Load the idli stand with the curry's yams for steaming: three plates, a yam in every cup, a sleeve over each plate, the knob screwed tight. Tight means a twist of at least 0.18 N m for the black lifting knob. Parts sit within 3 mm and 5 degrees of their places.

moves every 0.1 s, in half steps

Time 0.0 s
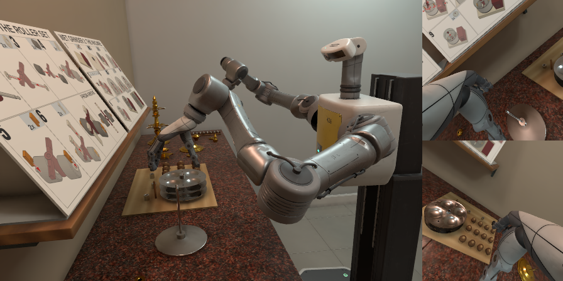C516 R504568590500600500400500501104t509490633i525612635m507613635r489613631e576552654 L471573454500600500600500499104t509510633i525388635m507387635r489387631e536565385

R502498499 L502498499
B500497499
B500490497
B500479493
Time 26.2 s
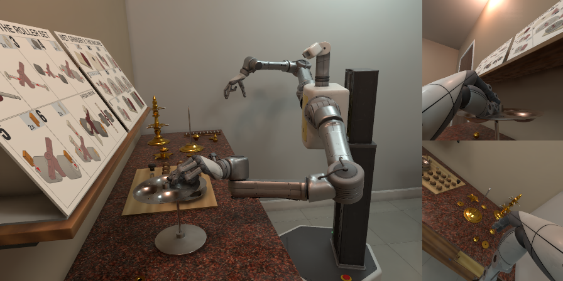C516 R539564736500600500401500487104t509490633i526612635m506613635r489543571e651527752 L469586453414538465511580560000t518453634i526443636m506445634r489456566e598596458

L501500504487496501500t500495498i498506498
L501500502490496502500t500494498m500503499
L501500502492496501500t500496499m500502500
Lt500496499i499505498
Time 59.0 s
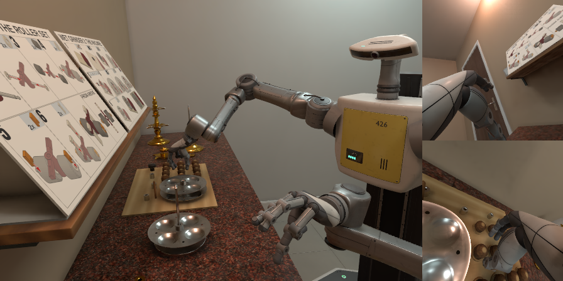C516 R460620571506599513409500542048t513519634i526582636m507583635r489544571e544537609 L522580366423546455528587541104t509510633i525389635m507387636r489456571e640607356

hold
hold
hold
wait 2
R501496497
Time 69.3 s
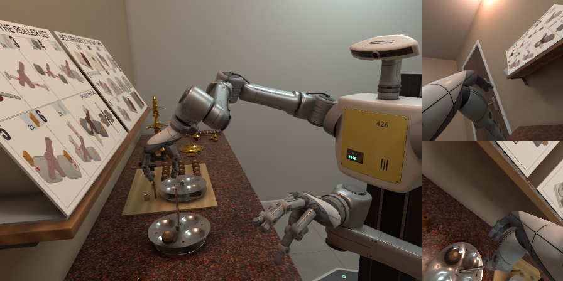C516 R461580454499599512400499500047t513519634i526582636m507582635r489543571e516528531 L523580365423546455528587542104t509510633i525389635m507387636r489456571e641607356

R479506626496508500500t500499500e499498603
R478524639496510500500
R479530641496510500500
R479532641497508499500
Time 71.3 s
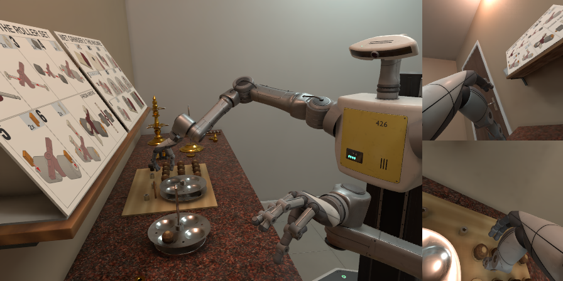C516 R442621571501600500403501526048t513519634i526583636m507583635r489543571e541539607 L522580366423546455528587541104t509510633i525389635m507387636r489456571e641607356

hold
hold
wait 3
R503496497
hold
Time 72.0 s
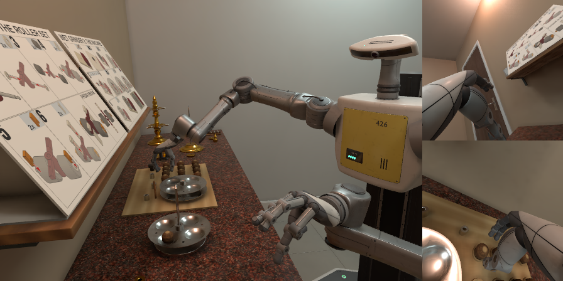C516 R442621570500600500403500526048t513519634i526583636m507583635r489543571e540540606 L522580366423546455528587541104t509510633i525389635m507387636r489456571e641607356

hold
hold
R504504499
R505514496t500502500i500497500m500499500
R505528496t501505500i500494500m500495500
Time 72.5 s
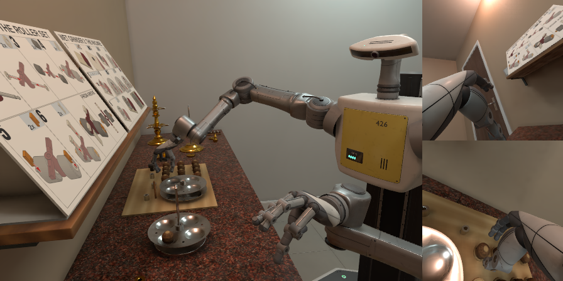C516 R442623570500600500403501526047t513519634i526582636m507583635r489543571e540540606 L523580366423546455528587541104t509510633i525389635m507387636r489456571e641607356

R503534497501500502500t501505500i500494500
R502532499t501505500i500494500m500495500
R502522499t501504500i500494500m500495500
R504510499t501504500i500494500m500495500
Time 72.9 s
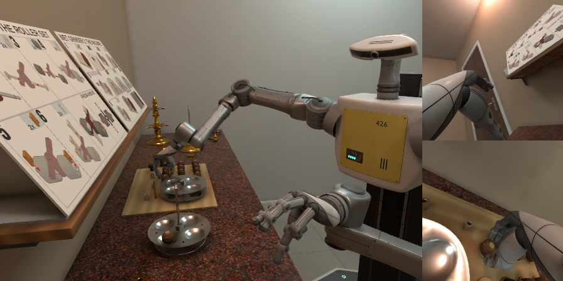C516 R442629570500600500404500526034t514525634i526574636m507576635r489543571e539543605 L522580366423546455528587541104t509510633i525389635m507387636r489456571e641607356

Rt501504500i500494500m500495500
Rt500499500i500499499m500495500
R502498499m500495500
Rm500498500
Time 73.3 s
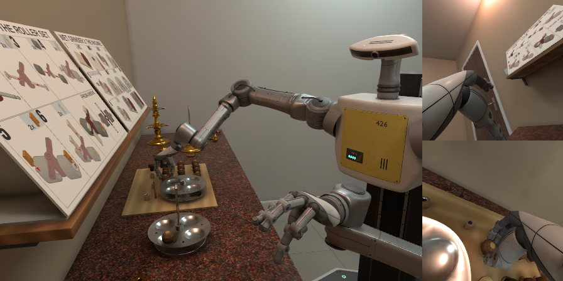C516 R442630570500600500403500526030t514525634i526572635m507570635r489543571e538543605 L523580366423546455528587541104t509510633i525389635m507387636r489456571e641607356

Rt501507499i499496500
Rt501512498i499494499m500499499r500500497
Rt501508499i499496500m500500499
Rt501507499i499495499m500498499r500500497
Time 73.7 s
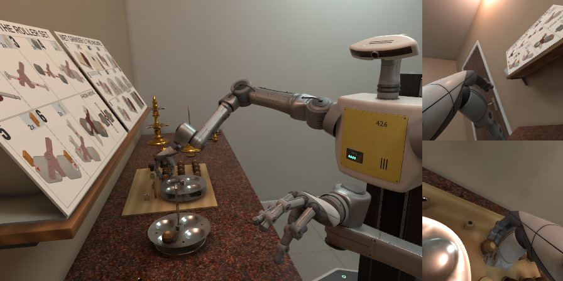C516 R442630570500600500403500526028t515526634i526571636m507571635r489543569e538543605 L523580366423546455528587541104t509510633i525389635m507387636r489456571e641607356

Rt501508499m500497499r500500497
R502496499t501509498i499494498r500500497
R502486499t501509498r500500497
R504472499t501510498r500501497
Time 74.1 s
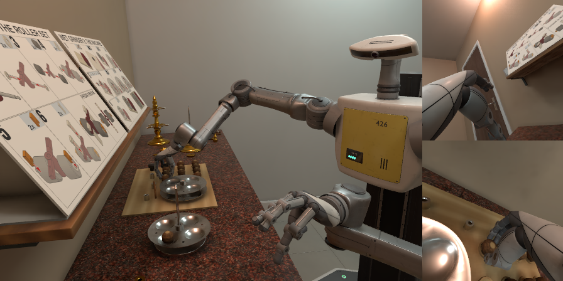C516 R442629570500600500403500526028t515526634i526571635m507571635r489543565e539543605 L522580366423546455528587541104t509510633i525389635m507387636r489456571e641607356

R506450493t501510498r500501497
R508432482500498500500t501510498r500501497
R514428458500494500500t501510498i499494499m500497499
R524436433502492499500t501510498r500501498e496478489
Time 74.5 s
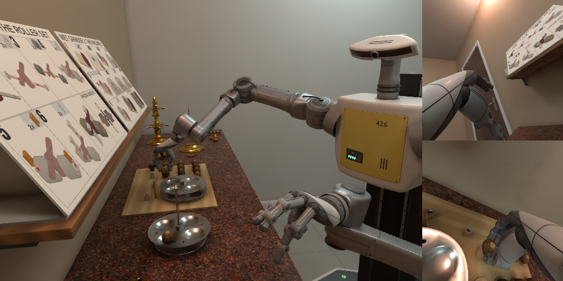C516 R443618566500600500403500525028t515527634i526571635m507571635r489545562e541539607 L523580366423546455528587541104t509510633i525389635m507387636r489456571e641607356

R535454406502488499500t501511498i499493499m500496499e487484482
R541468384500486500500t501512497i499492498r500502499e477494474
R546478373499484498500t501512498e471498468
R546482373499484498500t501512498e466500462
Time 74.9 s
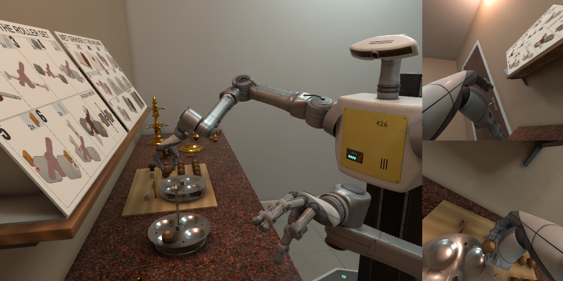C516 R451611544500600500401500516028t515527634i526570636m507571635r489546560e538537603 L522580366423546455528587541104t509510633i525389635m507387636r489456571e641607356

R545482372500484500500t500512498e461500453
R547486371500486500500t500512497e459502447
R547488371500486500500t500512497e456502440
R547490371499484498500t500512497e454506434
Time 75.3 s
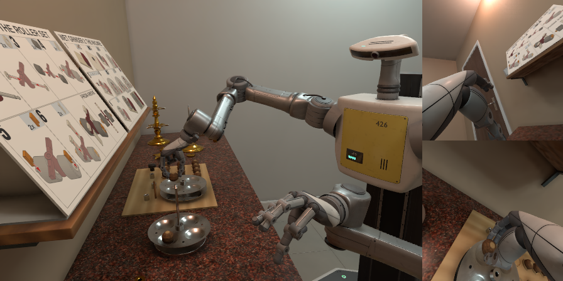C516 R460608518500600501400499505028t515527634i526570636m507571635r489547560e530537593 L522580366423546455528587541104t509510633i525389635m507387636r489456571e640607356

R545492372499484498500t500512497e453506428
R547496371498484501500t500512497e455506421
R547498371498484501500t500512497e457508414
R546500373500484500500t500512498e460510410
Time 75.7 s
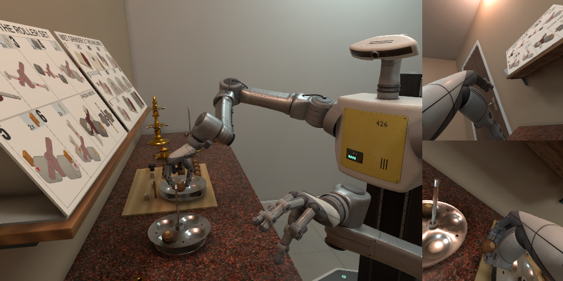C516 R469607491499600500400500494028t515527634i526570636m507571635r489547560e521538578 L522580366423546455528587541104t509510633i525389635m507387636r489456571e640607356

R542508386499486498500t500512498e465514413
R535518401500488500500t500512498e471518419
R527538430498492501500t500512497e478526438
R518552457498494501500t500512497
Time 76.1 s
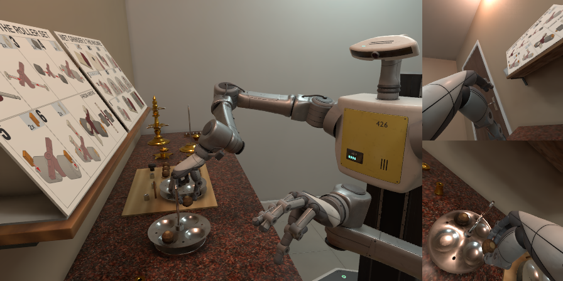C516 R476612471500600501401500486028t515527635i526570636m507571635r489547560e515541562 L523580365423546455528587542104t509510633i525389635m507387636r489456571e640607356

R510548481t500512497
R504532494t500512497
R502516499t500512498
Rt500512498
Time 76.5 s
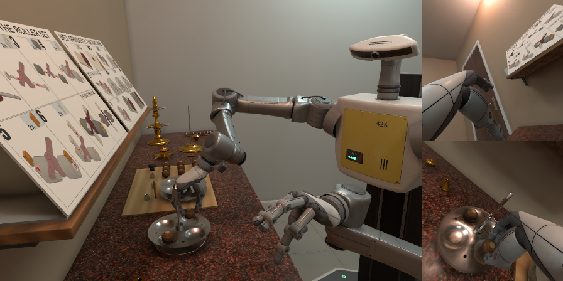C516 R477619468500600500401500484028t515527634i526570636m507571635r489547560e514546559 L523580366423546455528587541104t509510633i525389635m507387636r489456571e640607356

R503498501t500512498
Rt500512497
Rt500512497
Rt500512497
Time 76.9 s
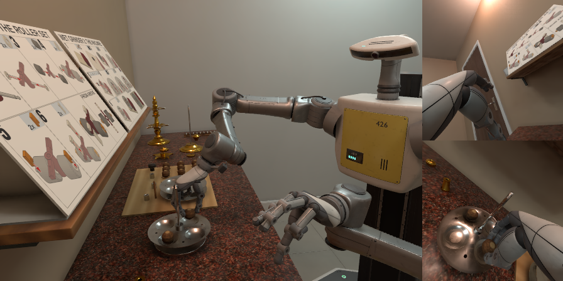C516 R477619468500600500401500484028t515527634i526570636m507571635r489547560e514546559 L523580365423546455528587541104t509510633i525389635m507387636r489456571e640607356

R501498502t500512497
Rt500512497
Rt500511497
Rt500511498
Rt500512498
Rt500512498
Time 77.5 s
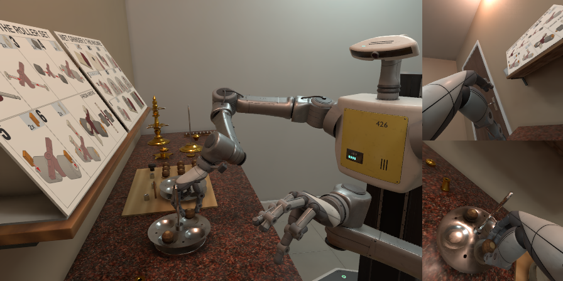C516 R477619468500600500401500484028t515527635i526570636m507570635r489547560e514546559 L523580365423546455528587541104t509510633i525389635m507387636r489456571e640607356

R501504502t500512497
R501510502t500512497
R501516502t500512497
R501518502t500512497
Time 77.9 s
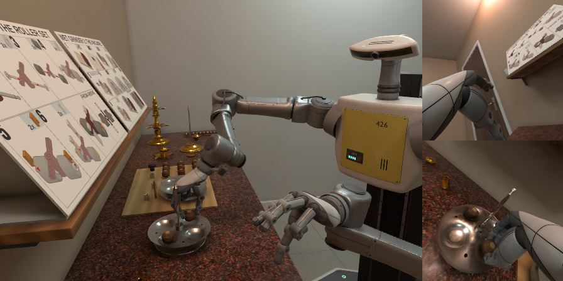C516 R477622468500600500401500484028t515527634i526570636m507571635r489547560e514547559 L523580365423546455528587541104t509510633i525389635m507387636r489456571e640607356

R503516501t500512498
R503508501t500512498
Rt500506499i500496499m500498499
Rt500500499i500501500m500500501
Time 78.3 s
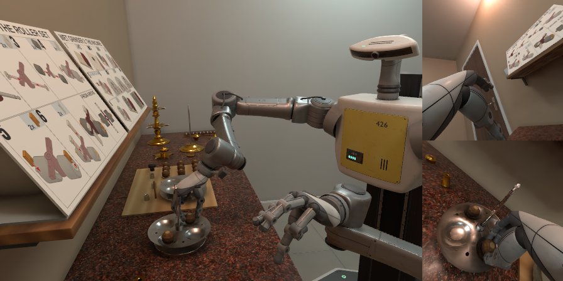C516 R477624468500600500401500484028t515526635i526570636m507571635r489547560e513549559 L523580365423546455528587541104t509510633i525389635m507387636r489456571e640607356

Rm500501500
Rt500499500
Ri500501500m500501499
Rt500499500m500502500
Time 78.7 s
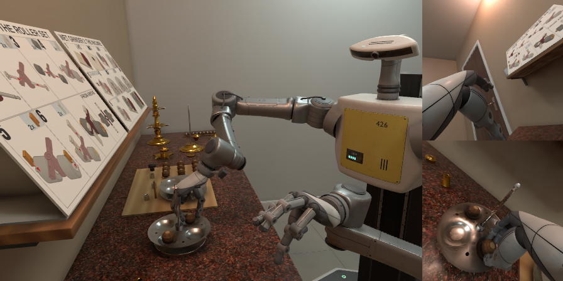C516 R477624468500600500401500484032t514524634i526572636m507572635r489547560e513549559 L523580365423546455528587541104t509510633i525389635m507387636r489456571e640607356

Rt499496500i500505500m500505500
Ri500506500m500506500r500498505
Rt500498500r500497507
Rt500501500r500497507
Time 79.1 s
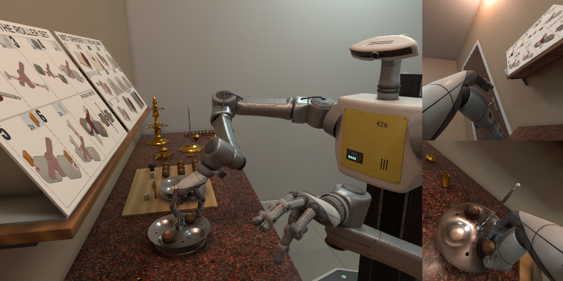C516 R477624468500600500401500484041t514521634i526578636m507578635r489544566e513549559 L523580365423546455528587541104t509510633i525389635m507387636r489456571e640607356

Rr500499506
hold
Rt500501500
Rr500500501
hold
R501492502
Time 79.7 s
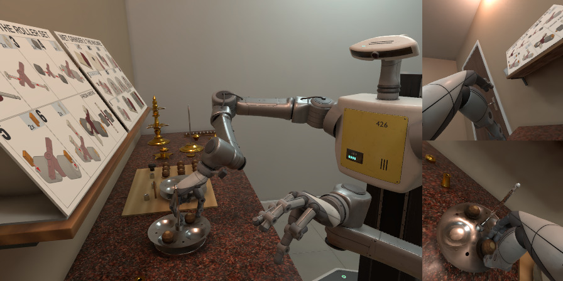C516 R477624468500600500401500484039t514523634i526578636m507578635r489543571e513549559 L523580365423546455528587541104t509510633i525389635m507387636r489456571e640607356

R501480502
R503468507t500497499i500503499m500503500
R503458520502502499500t499496499i500504499m500504500
R503458546502504499500t499496500e512468532
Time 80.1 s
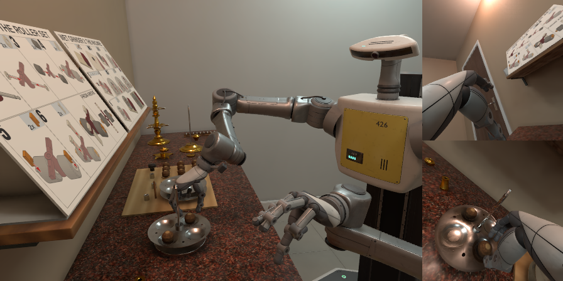C516 R477619470500600500401500485044t514521634i526581635m507581635r489543571e514546561 L523580365423546455528587541104t509510633i525389635m507387636r489456571e640607356

R501470577504508500500e519470555
R504480606504510500500e528480579
R503484627506512500500e538482595
R503484638506514498500e547480596
